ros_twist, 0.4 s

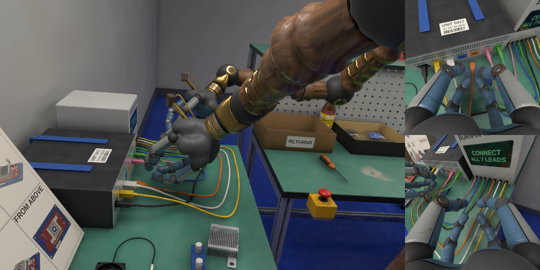R 672 -433 60, 63 54 -56, -18 -59 -78, 36, tips 0 -28 179, 28 0 179, 0 27 179, -27 0 179. L 737 -193 66, 67 -27 -69, 19 -84 51, 18, tips 0 19 179, 18 0 179, 0 -19 179, -19 0 179. Camera 745 492 454, -15 -91 -39, -99 13 8

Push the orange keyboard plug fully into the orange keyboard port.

right_twist: {linear: {x: 0.000, y: 0.000, z: 0.000}, angular: {x: 0.00, y: 0.00, z: 0.00}}
right_gripper: {position: 0.036}
right_thumb: {thumb_x: 0.000, thumb_y: 0.000, thumb_z: 0.000}
right_index: {index_x: 0.000, index_y: 0.000, index_z: 0.000}
right_middle: {middle_x: 0.000, middle_y: 0.000, middle_z: 0.000}
right_ring: {ring_x: 0.000, ring_y: 0.000, ring_z: 0.000}
left_twist: {linear: {x: 0.047, y: -0.021, z: -0.067}, angular: {x: 0.00, y: 0.01, z: -0.02}}
left_gripper: {position: 0.018}
left_thumb: {thumb_x: 0.000, thumb_y: 0.000, thumb_z: 0.000}
left_index: {index_x: 0.000, index_y: 0.000, index_z: 0.000}
left_middle: {middle_x: 0.000, middle_y: 0.000, middle_z: 0.000}
left_ring: {ring_x: 0.000, ring_y: 0.000, ring_z: 0.000}
